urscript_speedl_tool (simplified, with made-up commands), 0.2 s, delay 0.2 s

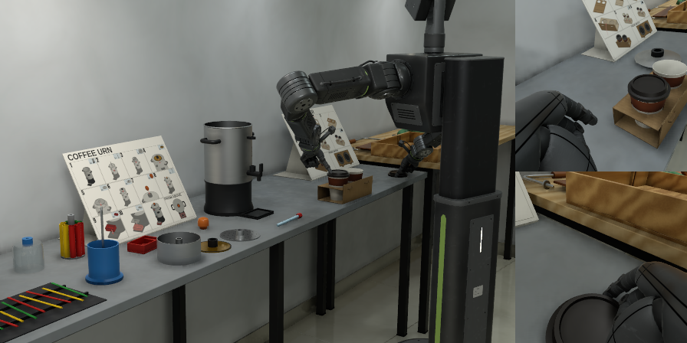R 595 632 3032, -52 84 17, 31 0 95, 55, tips 14 -7 104, 13 84 105, 5 37 62, -9 34 55, -18 33 50. L 220 487 2427, 50 84 21, 38 0 -92, 61, tips 13 11 103, 13 -90 104, 5 -36 62, -9 -34 56, -18 -32 50. Base. Camera 641, 0 20 98, 100 0 0

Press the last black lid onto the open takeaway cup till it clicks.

right: speedl(in_tool([0.000, 0.000, 0.000, 0.00, 0.00, 0.00]), a=5)
right: rq_move(130)
right: set_thumb([-0.001, 0.005, -0.003])
right: set_index([0.000, 0.000, 0.000])
right: set_middle([0.000, 0.000, -0.007])
right: set_ring([0.000, 0.000, -0.007])
right: set_little([0.002, -0.001, -0.005])
left: speedl(in_tool([0.000, 0.000, 0.000, 0.00, 0.00, 0.00]), a=5)
left: rq_move(62)
left: set_thumb([0.000, 0.000, 0.000])
left: set_index([0.000, 0.000, 0.000])
left: set_middle([0.000, 0.000, 0.000])
left: set_ring([0.000, 0.000, 0.000])
left: set_little([0.000, 0.000, 0.000])
set_base([0.000, 0.000, 0.00])
